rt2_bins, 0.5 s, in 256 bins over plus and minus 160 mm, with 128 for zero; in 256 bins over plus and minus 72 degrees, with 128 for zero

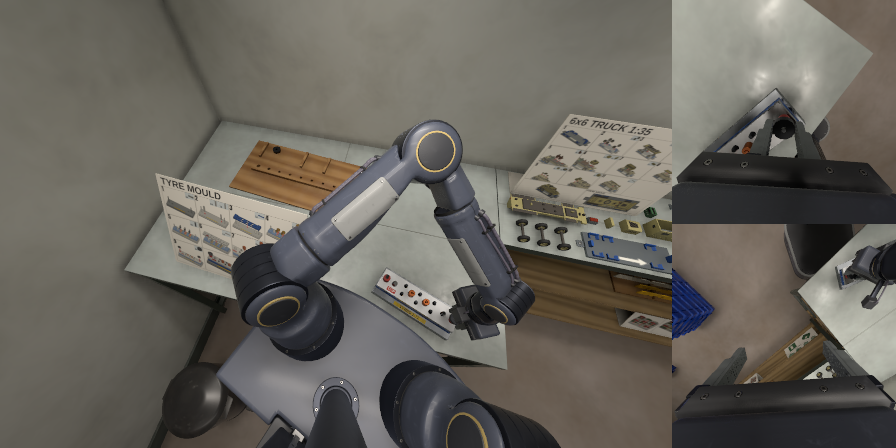R 331 -431 1157, 1 0 -100, 29 96 0, 110. L 294 -163 862, 1 0 -100, -70 -71 -1, 30. Base. Head 35 61. Camera 26 35 1576, 39 27 -88, 57 -82 0

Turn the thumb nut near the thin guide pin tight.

0 128 128 128 128 128 128 0 128 128 128 128 128 139 150 128 128 128 128 128
